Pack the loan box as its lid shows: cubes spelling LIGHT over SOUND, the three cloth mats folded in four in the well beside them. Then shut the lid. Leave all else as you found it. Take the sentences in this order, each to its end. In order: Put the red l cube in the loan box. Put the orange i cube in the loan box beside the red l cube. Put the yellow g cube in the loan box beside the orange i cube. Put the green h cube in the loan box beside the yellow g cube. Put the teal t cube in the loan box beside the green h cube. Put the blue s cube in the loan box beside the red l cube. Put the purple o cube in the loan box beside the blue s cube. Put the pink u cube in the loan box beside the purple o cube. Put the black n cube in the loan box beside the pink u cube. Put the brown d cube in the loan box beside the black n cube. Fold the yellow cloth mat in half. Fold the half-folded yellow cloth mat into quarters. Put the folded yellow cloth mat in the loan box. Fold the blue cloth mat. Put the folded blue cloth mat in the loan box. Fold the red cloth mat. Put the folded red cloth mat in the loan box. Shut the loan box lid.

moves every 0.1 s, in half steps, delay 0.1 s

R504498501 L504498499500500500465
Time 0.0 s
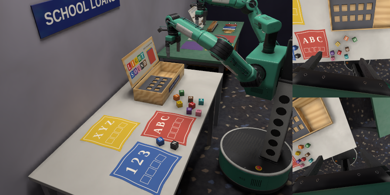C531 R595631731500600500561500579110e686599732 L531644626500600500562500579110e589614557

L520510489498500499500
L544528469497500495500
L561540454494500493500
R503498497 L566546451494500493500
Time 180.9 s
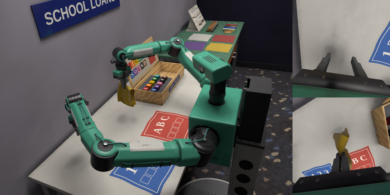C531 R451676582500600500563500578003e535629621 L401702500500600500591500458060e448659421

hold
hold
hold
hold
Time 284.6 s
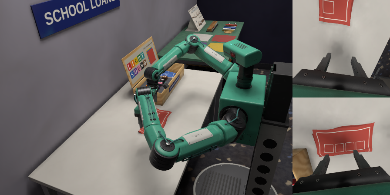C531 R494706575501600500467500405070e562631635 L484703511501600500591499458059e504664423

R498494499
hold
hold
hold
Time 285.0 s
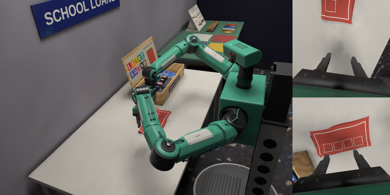C531 R492704574500600500458500409070e562630632 L482702510500600500591500458059e505664422

hold
R509536496500496500500
R515572492500494500500
R517590492500494500500e479532499
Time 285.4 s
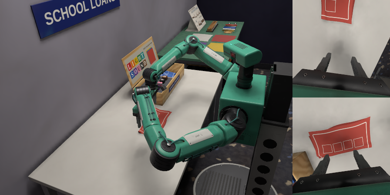C531 R493709573500600500460500408070e561631633 L482702510500600500591500458059e505664422

R517586492500494500500
R515576492
R513566495500498500500
R508550498
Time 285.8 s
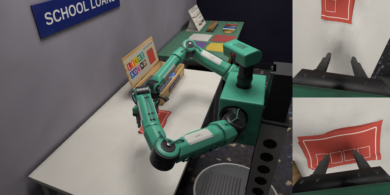C531 R496727571500600500463500407070e557638632 L482702510500600500591500458059e505664422

R504536499
R502528500
R502528501
R502516501
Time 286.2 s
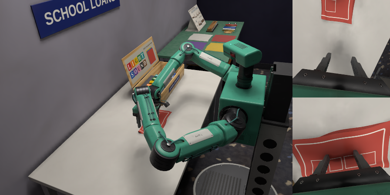C531 R496736571500600500463500407070e555642632 L482702510500600500591500458059e505664422

hold
R502508501500498500500
hold
hold
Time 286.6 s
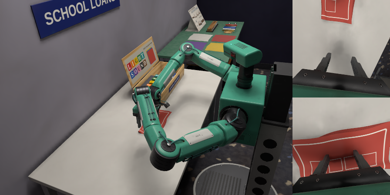C531 R496736571500600500464500407070e554643632 L482702510500600500591500458059e505664422

R502508501500500500497
hold
R502506501500500500497
hold
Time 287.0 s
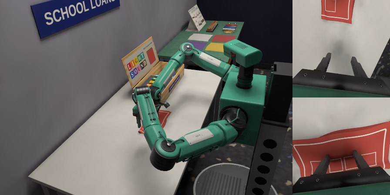C531 R496736571500600500464500407065e554643632 L482702510500600500591500458059e505664422

R504506501500500500497
hold
R502506501500500500497
hold
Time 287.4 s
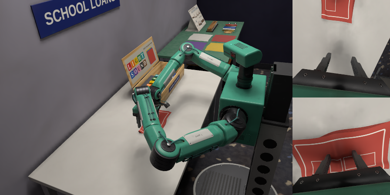C531 R496736571500600500464500407060e554643632 L482702510500600500591500458059e505664422

R502506501500500500497
hold
R504506501500500500497
hold
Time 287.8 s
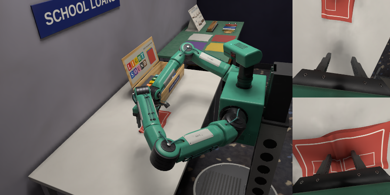C531 R496736571500600500464500407055e554643632 L482702510500600500591500458059e505664422

R502506501500500500497
hold
R502506501500500498497
hold
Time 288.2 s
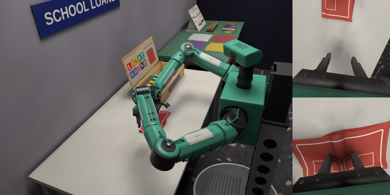C531 R496736571500600500464500407050e554643632 L482702510500600500591500458059e505664422

R502506501500500500497
hold
R504506501500500500497
hold
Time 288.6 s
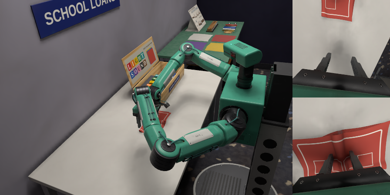C531 R496736571500600500464500407045e554643632 L482702510500600500591500458059e505664422

R502506501500500500497
hold
R504506501500500500497
hold
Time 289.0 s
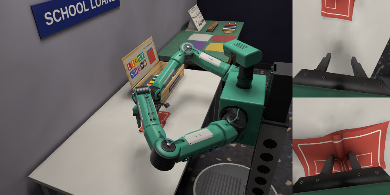C531 R496736571500600500464500407039e554643632 L482702510500600500591500458059e505664422

R502506501500500500497
hold
R502506501500500500497
hold
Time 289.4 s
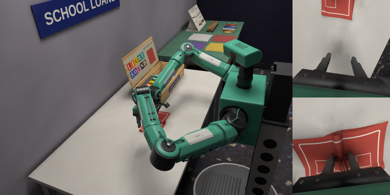C531 R496736571500600500463500407034e554643632 L482702510500600500591500458059e505664422

R502506501500500500497
hold
R502506501500500500497
hold
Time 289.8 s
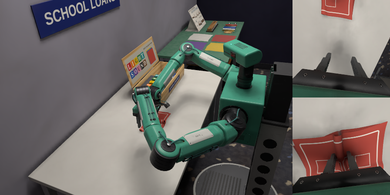C531 R496736571500600500463500407030e554643632 L482702510500600500591500458059e505664422

R504506501500500500497
hold
R502506501500500498497
hold
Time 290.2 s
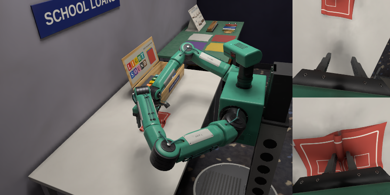C531 R496736571500600500463500407026e554643632 L482702510500600500591500458059e505664422

R502506501500500500497
hold
R505506503500500500497
hold
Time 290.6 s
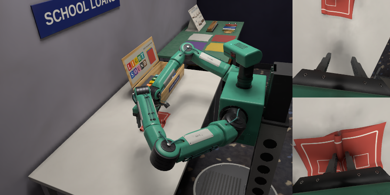C531 R496736571500600500463500407022e554643632 L482702510500600500591500458059e505664422

R502506501500500500497
hold
R502506501500500500497
hold
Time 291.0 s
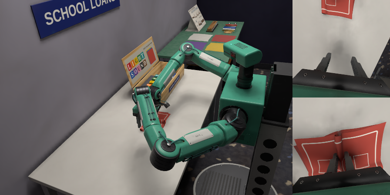C531 R496736571500600500463500407017e554643632 L482702510500600500591500458059e505664422

R502506501500500500497
hold
R504506501500500500497
hold
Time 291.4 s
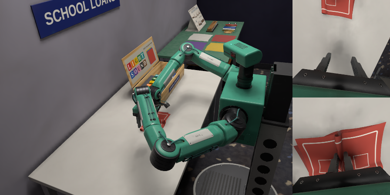C531 R496736571500600500463500407014e554643632 L482702510500600500591500458059e505664422

R503506503500498500497
hold
R503506503500500498497
hold
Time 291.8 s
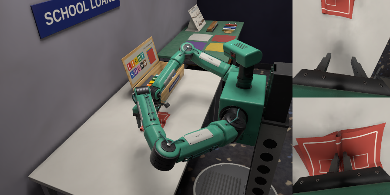C531 R496736571499600500464500407009e554643632 L482702510500600500591500458059e505664422

hold
R505506503500500500497
hold
hold
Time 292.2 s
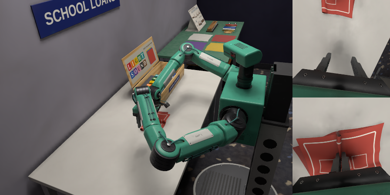C531 R496736571500600499464499407004e554643632 L482702510500600500591500458059e505664422

hold
hold
R503506503
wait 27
R503506503502500500497
R503504503
hold
hold
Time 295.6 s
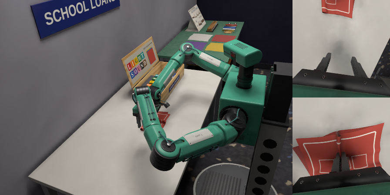C531 R496736571500600500464500407003e554643632 L482702510500600500591500458059e505664422

hold
R503486503
R503468503
R502450501
R502442501500502500500
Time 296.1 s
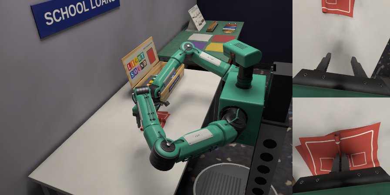C531 R496732571500600500464500407003e555642632 L482702510500600500591500458059e505664422

R503436503500504500500
R503434505e516470500
R503434505498504500500e516470500
R501432504
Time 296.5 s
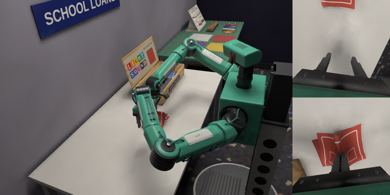C531 R496719572500600500462500408003e559636633 L482702510500600500591500458059e505663422

R501434504500504500500
R501434506
R502434516500504500500
R504438526
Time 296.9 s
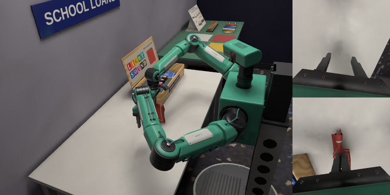C531 R496705573500600500460500409003e563629633 L482702510500600500591500458059e505663422

R504442540
R503444553
R505446561
R503444563
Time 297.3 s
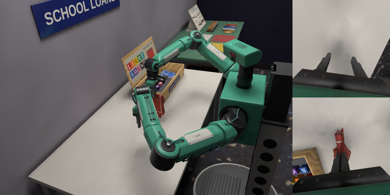C531 R496693582500600500459500409003e568626638 L482702510500600500591500458059e505663422

R503444563
R503446563
R506448565e527490518
R506454566
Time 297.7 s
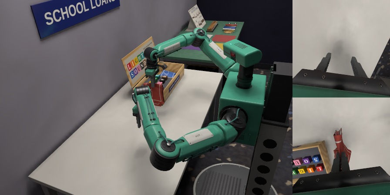C531 R496681595500600500459500409003e574624644 L482702510500600500591500458059e505663422

R506464573
R507476579 L502498501
R509490584
R510496590
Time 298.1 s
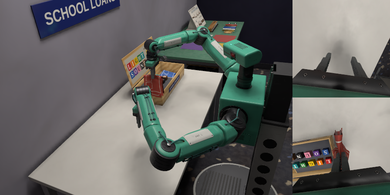C531 R497675611500600500459500409003e580623649 L482702510500600500591500458059e505664422

R510498588
R510498588
R510498588e521512526
R510500590e518510524
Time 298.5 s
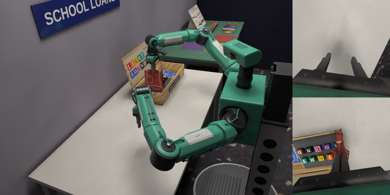C531 R498675630500600500459500409003e586627657 L482702510500600500591500458059e505664422

R510498588
R510498588
R512500588
R514500581
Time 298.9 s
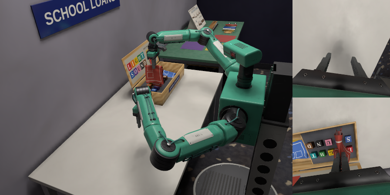C531 R500675649500600499459500409003e591629663 L482702511500600500591500458059e505664422

R519500576
R524500570
R527500567
R527500566
